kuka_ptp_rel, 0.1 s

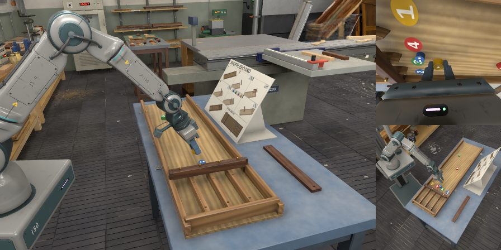R joints -24 38 2 101 -6 17 5, 612 269 906, 38 18 -91, -43 90 0, 24. Torso joints 519. Base. Camera 604 -629 1419, -2 91 -42, 100 0 -3

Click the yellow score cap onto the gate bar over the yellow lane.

PTP_REL {A1 1.51, A2 -2.89, A3 -0.36, A4 3.22, A5 0.38, A6 -0.38, A7 -0.05}
GRIP(14.5)
